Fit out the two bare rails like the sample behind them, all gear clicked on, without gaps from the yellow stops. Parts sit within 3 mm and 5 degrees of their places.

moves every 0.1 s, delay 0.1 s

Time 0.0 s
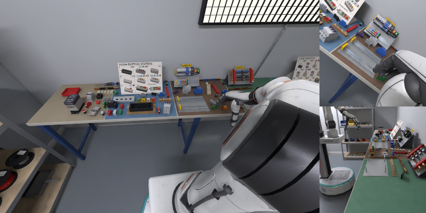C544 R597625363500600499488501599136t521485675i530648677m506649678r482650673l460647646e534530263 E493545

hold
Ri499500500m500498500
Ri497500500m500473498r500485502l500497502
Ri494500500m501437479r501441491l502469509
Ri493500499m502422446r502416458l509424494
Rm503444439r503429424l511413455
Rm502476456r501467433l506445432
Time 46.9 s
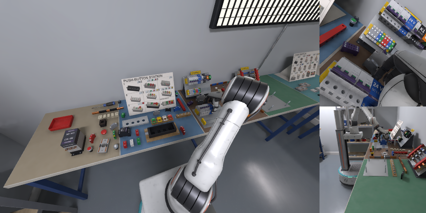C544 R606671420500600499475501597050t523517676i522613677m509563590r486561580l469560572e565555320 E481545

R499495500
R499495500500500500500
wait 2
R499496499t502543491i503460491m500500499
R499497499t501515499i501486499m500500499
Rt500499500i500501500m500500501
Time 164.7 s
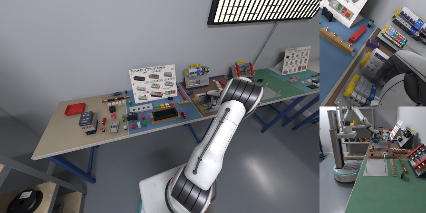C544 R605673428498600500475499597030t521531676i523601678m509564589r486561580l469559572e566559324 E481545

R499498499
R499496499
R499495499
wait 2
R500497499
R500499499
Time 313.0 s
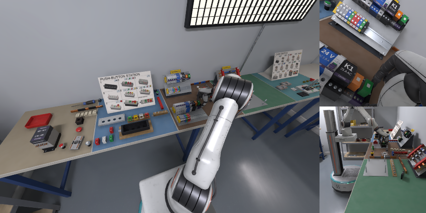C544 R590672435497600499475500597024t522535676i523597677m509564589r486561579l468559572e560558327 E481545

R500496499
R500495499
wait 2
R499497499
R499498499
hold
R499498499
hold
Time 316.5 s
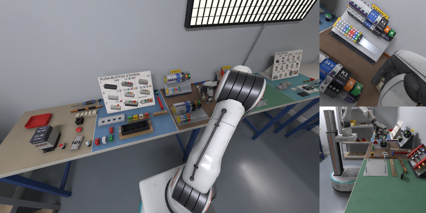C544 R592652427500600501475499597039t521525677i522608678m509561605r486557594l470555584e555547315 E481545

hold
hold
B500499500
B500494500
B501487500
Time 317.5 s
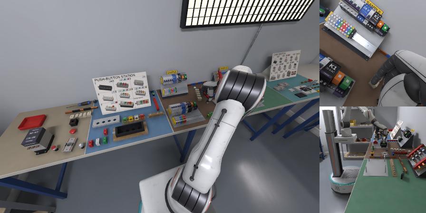C544 R592652427500600501475499597039t521525677i522608678m509561605r486557594l470555584e555547315 E481545

B502451501
B503446501
B503441500
B503438500
B503434500
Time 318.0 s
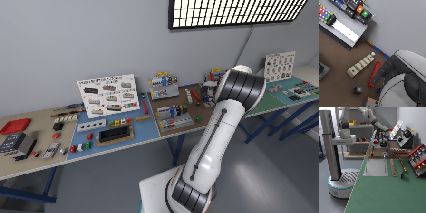C544 R592652427500600500475500597039t521525677i522608678m509561605r486557594l470555584e555547315 E481545

R500499499 B504433500
B504431501
B503430501
B503429500
B504429500
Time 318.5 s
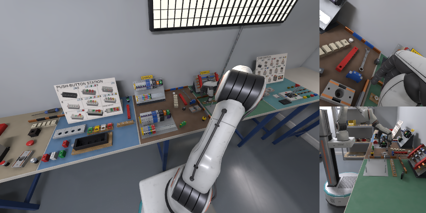C544 R592652427500600500475500597039t521525677i522608678m509561605r486557594l470555584e555547315 E481545

B504429500
B503432500
B503433501
B503435501
B503439500
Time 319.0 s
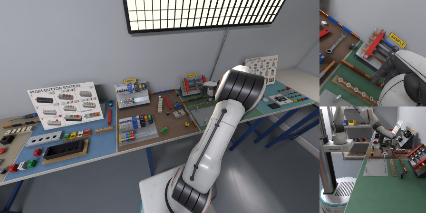C544 R592652427500600500475499597039t521525677i522608678m509561605r486557594l470555584e555547315 E481545

B503444500
B503448500
B502452500
B502458500
B502464501
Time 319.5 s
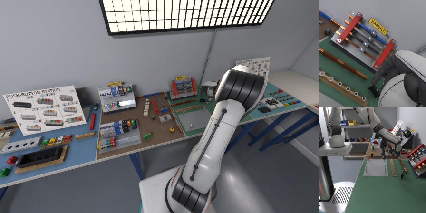C544 R592652427500600500475500597039t521525677i522608678m509561605r486557594l470555584e555547315 E481545

B502469500
B501475500
B501482500
B500489500
hold
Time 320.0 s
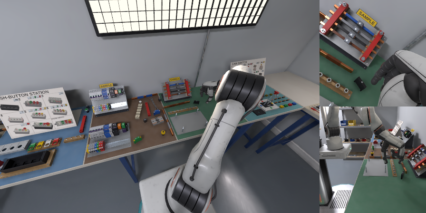C544 R592652427499600500475500597039t521525677i522608678m509561605r486557594l470555584e554547315 E481545

hold
hold
hold
hold
R480500495500508500500
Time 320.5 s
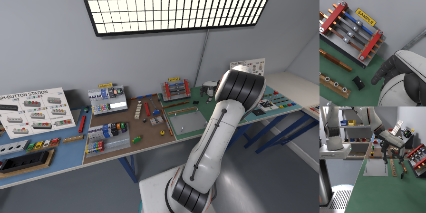C544 R592652427500600500475500597039t521525677i522608678m509561605r486557594l470555584e555547315 E481545

R461500491500516500500
R456499490500517499500
R461499491500515499500
R464501492500514500500
R468501493500513500500
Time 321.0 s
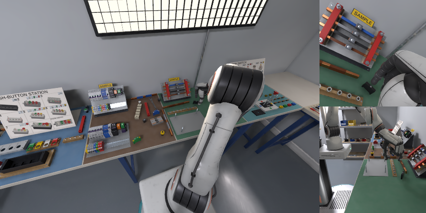C544 R576652424500600500499500600039t521525677i522608678m509561605r486557594l470555584e544540307 E481545

R473500493500510500500
R476499494500509500500
R477500495499509500500
R477500495499509500500
R477500495500509501500
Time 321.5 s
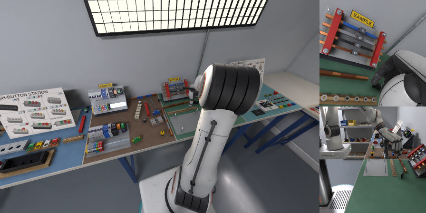C544 R561653421500600500519499598039t521525677i522608678m509561605r486557594l470555584e536536301 E481545

R478500495500509501500
R477501494499510500500
R477500495500510500500
R477500495500510500500
R476501494500510500500
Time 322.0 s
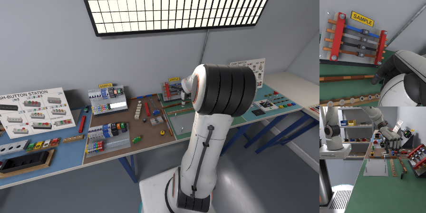C544 R548653418500600501537500593039t521525677i522608678m509561605r486557594l470555584e530534298 E481545

R468501493500513500500
R459501491499517500500
R451501490499520500500
R445502489499522500500
R441503487499524500500
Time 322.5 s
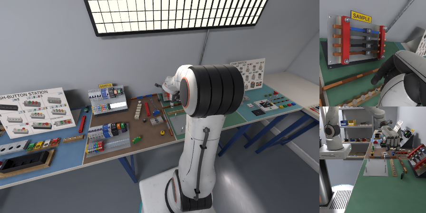C544 R528654414500600501562499579039t521525677i522608678m509561605r486557594l470555584e524534298 E481545

R439504486499525501500
R441503487499524501500
R448503488498521501500
R462503491498515501500
R481502495498507502500
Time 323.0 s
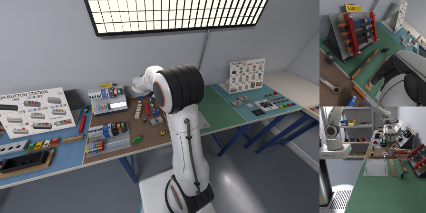C544 R498655408501600502590498544039t521525677i522608678m509561605r486557594l470555584e510540307 E481545

hold
hold
R501499499499500501500
hold
R501500499
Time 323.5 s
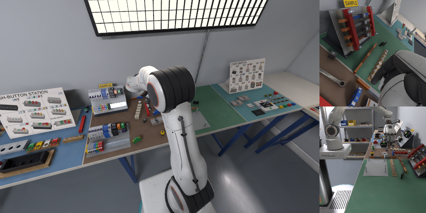C544 R493656407500600500592500538039t521525677i522608678m509561605r486557594l470555584e507542309 E481545

hold
hold
R502500499
R503500499
hold
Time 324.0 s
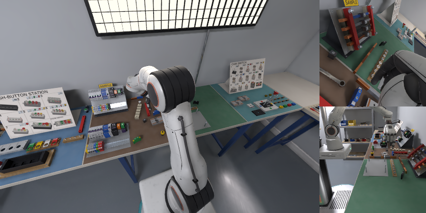C544 R493656407500600500592500538039t521525677i522608678m509561605r486557594l470555584e507542309 E481545

hold
hold
R502511505
R502524509
R502532508
R501532505
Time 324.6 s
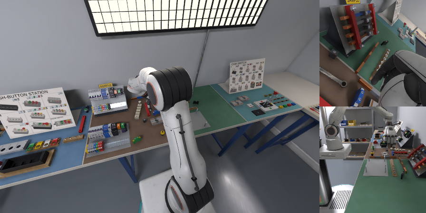C544 R494661409500600500592500538039t521525677i522608678m509561605r486557594l470555584e506544313 E481545

R501527501
R501521499
R501510499
hold
R501499499
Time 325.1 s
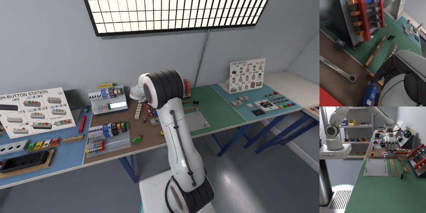C544 R494675410500600500592500538039t521525677i522608678m509561605r486557594l470555584e503548319 E481545

hold
Rt500504500i499498500
Rt500506500i499496500
Ri500496500
Rt500505500i500495500
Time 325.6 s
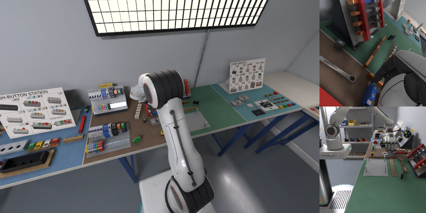C544 R494675410500600500592500538034t521529677i521606678m509561605r486557594l470555584e503548319 E481545

Rt500504500i500495500
Rt500502500i500498500
Rt501506499i501494499m500501498r500501498l500501498
Rt501510498i501490498m500500495r500500496l501500496
Rr500500496l501501496
Rt501511498i501489498m500500495r500500496l501501496
Rm500500496r500500496l501501496
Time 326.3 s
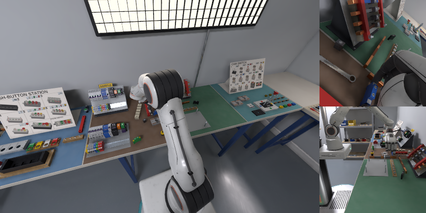C544 R494675410500600500592500538030t522531677i521604678m509561600r486557590l470556580e503548319 E481545

Rm500500496r500500496
Rm500500496r500501496l500501497
Rt500511498m500500496r499501496l500501497
Rm501500496r499501496l500501497
R500499500m501500496r499501496l500501497
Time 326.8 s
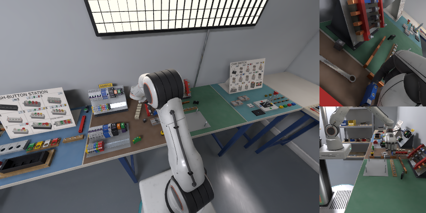C544 R494675410500600500592500538030t522531676i521603678m509562594r486558584l470558575e503548319 E481545

hold
Rm500502498r500502498l500501498
hold
hold
R501480499m500501499r499502499
R500461498
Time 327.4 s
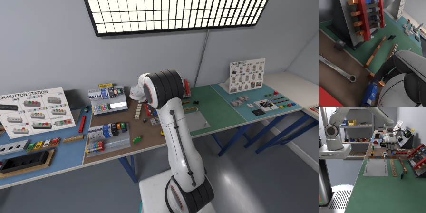C544 R494674410500600500592500538031t521531676i521603678m509564590r486560580l469559572e503548319 E481545

R495450494500497500500
R489450489500494500500
R477461478500487500500
R466479467500481500500
R458491461500478500500
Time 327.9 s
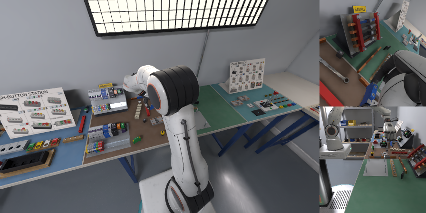C544 R486651403500600500586500552031t521531676i522603678m509564589r485561579l469559572e507540305 E481545

R458497461499478500500
R458499461499477500500
R457500460500477500500
R458500460499477501500
R457500459499477501500
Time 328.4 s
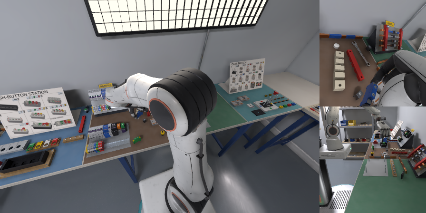C544 R462650382501600501557498582031t521531676i522603678m510564589r485561579l469559572e510534289 E481545

R457499460499477501500
R458499461499477501500
R458500460499477502500
R458500460498477502500
R457499460498476501500
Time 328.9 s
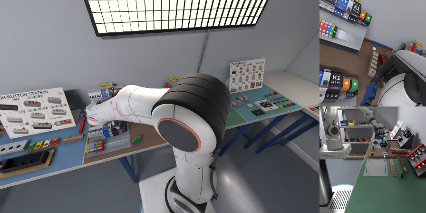C544 R438650360501600501516499599031t521531676i522603678m509564589r485561579l469559572e513532281 E481545

R457501461499476501500
R459509462499478501500
R464518466499480501500
R477527478499487502500
R491530491499495502500
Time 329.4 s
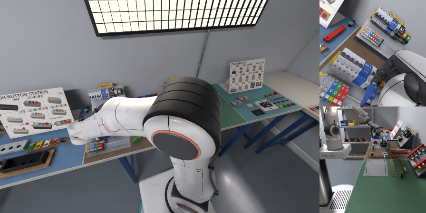C544 R417655341501600501477499597031t521531676i522603678m510564589r485561579l469559572e510532278 E481545

R498521498t502511498
R500507500499499501500
hold
hold
R495509499500500501500t500513498i501487498m500500501l500500501
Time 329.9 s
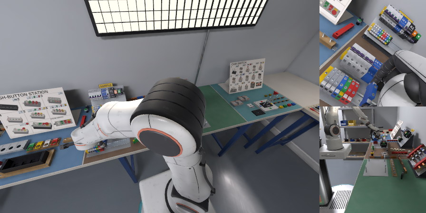C544 R415662340500600500474500596031t522531676i522603678m510564589r485561579l469559572e505534280 E481545

R490518498t501521496i502479496r500500501
R490521498499500501500t502525494i503476494
R493518498t502526494i503475494
R497513499m500500499r500501499
R500508499
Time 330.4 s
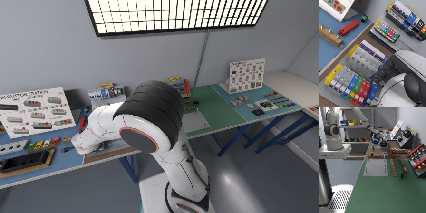C544 R411672339499600499474501596030t522532677i521603678m509564590r485561580l468559573e497536282 E481545

R500505500
R500504499
R500502499
hold
hold
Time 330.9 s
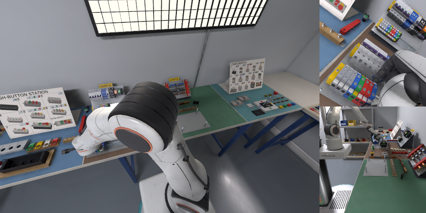C544 R410674339499600499474500597030t521532676i521603678m510564589r486561580l468559573e495537283 E481545

R501506500t503531492i504470493m500500501l501500500
R501509500t505547484i507455485
R502512500t506551481i508451482
R502514500
R501515500m500500499
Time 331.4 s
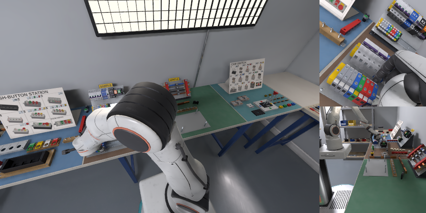C544 R409674339498600500474500596029t520533676i520602677m509564590r486561580l469560573e493538284 E481545

R502515501
R502515501500500499500
hold
R502515500
hold
R502514500
R503508501
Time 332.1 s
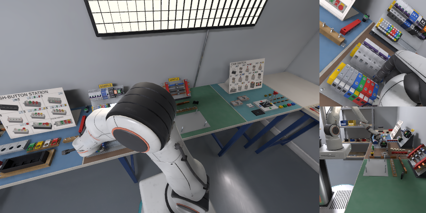C544 R409675339498600500474500597029t520532676i520602677m510564589r486561580l469560573e493538284 E481545

R503503501
R503499501
R503497500
R503497500
hold
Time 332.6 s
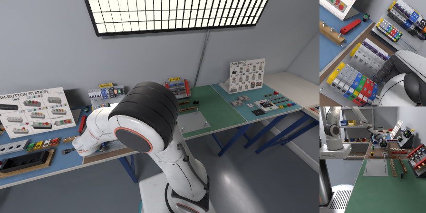C544 R411674338499600500473500596030t521532676i520602677m510564589r486561580l469560573e495537283 E481545

hold
R502498500t502527493i504474494
R502499501t499500500i500499500
Rt500499500i500501500
Rt500499500i500502500
R502499501t500499500i500502500
R501498501t500499500i500502500
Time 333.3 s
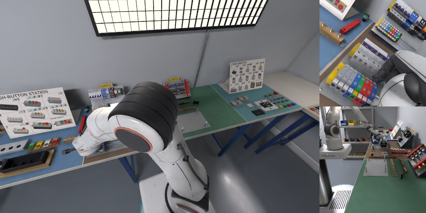C544 R411674339499600500474500596034t522529677i521605678m510564589r486561580l469560573e495537283 E481545

R501493501t500492499i500506500m500498506r500497504l501498503
R501486501i500505500m500497510r500498504l500498504
R502474500t500495500i501502500m499498512r500497509l501497508
R504464500500502500500t500501500m499500509r500499506l501499504
R515459501500510500500t500502501m499501506
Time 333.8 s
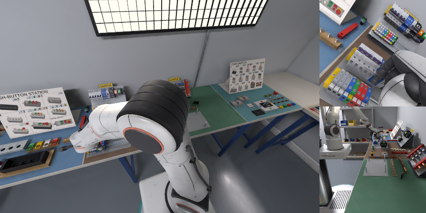C544 R411666339499600500474500597043t521521676i521610678m509561600r486558587l469556579e499536282 E481545

R527462503500518499500t500502500m500500504r500500503l501500502
R537478504499524499500r500500503
R543494505499529499500t500501500r500500503l500500502
R546503505500530499500r500500503l500500503
R546504505500530498500
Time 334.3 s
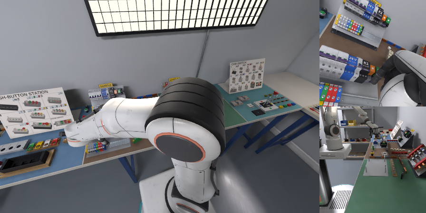C544 R428653341498600500515500599040t522524676i522609678m509561605r486558591l469556582e510532277 E481545

R546503506500531498500r500499502
R546504506500531499500l501499501
R548505506499531499500
R546504506499530498500
R540503505500527498500
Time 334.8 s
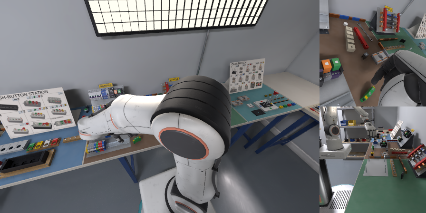C544 R453655344498600500566501575040t522524676i522609678m509561605r486557594l470555585e512532278 E481545

R533502504500522498500
R519501502500512498500
R507501501
R502501500500501499500
hold
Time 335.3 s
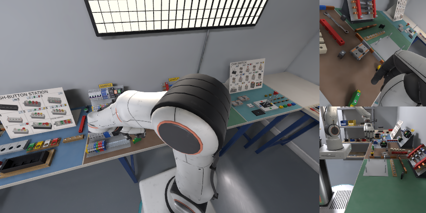C544 R464656346499600500584500555040t522524676i522609678m509561605r486557594l470555585e513532280 E481545

R500502500
R498512504
R497524507
R497531506
R498534504
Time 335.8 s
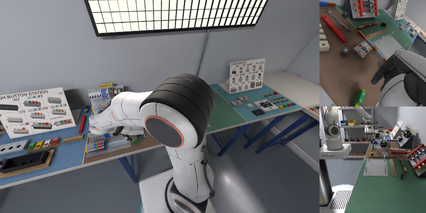C544 R463663347500600500584500555040t522524676i522609678m509561605r486557594l470555585e508533283 E481545

R500529502
R501522500
R501510499
R501502500
hold
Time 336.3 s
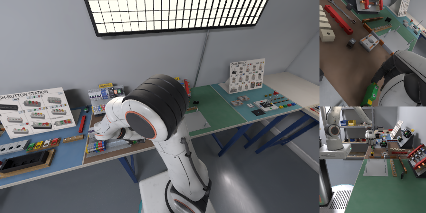C544 R462675348500600500584500555040t522524676i522609678m509561605r486557594l470555585e499537288 E481545

hold
R502499499t500503500i500498500
Rt500506500i500496500
R502500500i500496500
Rt500505500i500496500
Rt500504500i500496500
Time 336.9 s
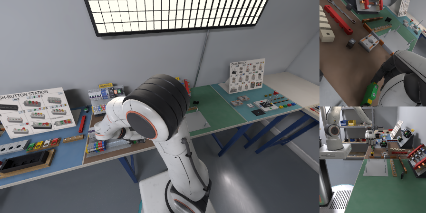C544 R462675348500600500584500555033t522529677i522606678m509561605r486557594l470555585e499537288 E481545

Rt500499500i500501500
Rt500503500i500497500m500500499r500500499
Rt500507499i500493499m500500496r500500496l500501497
Rt501511498i501490498m500500495l501501496
Rm500500495r500500496
R501496500t501511498i501490499m500500495r500500496l501501496
R501481499m500500496r500500496
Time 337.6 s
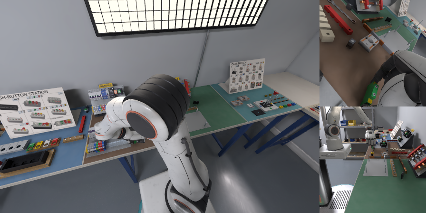C544 R463675348500600500584500555030t522532676i522604677m509562600r486557590l470556581e499537288 E481545

R500463499500499500500m500500496r500501496l501501497
R496451499500496500500i501489498m500500496r500501496l500501497
R490449498500491500500m500500496r500501496l500501497
R478462496500482499500m500500496r500501496l500501497
R467479494500473499500t500510498m500501497r499501496l500501497
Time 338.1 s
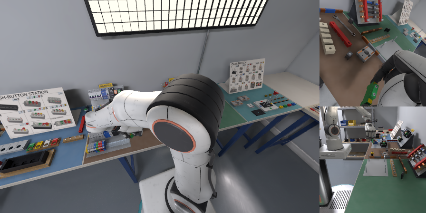C544 R459654347499600500578500563030t522532676i521604678m509562593r486558583l470558575e511532281 E481545

R461491493500469500500
R461497492500469500500m500502498r499502498l500501498
R462500493500469501500
R462500493500469501500
R462499493500468501500
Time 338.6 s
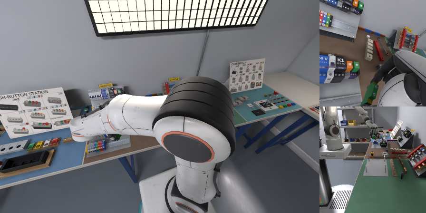C544 R438650344501600500530500595031t521531676i521604678m509564589r486560580l469560572e513532277 E481545

R462501493500469502500
R463511493500470502500
R467523494500473502500
R479532496500482502500
R493531498500493502500
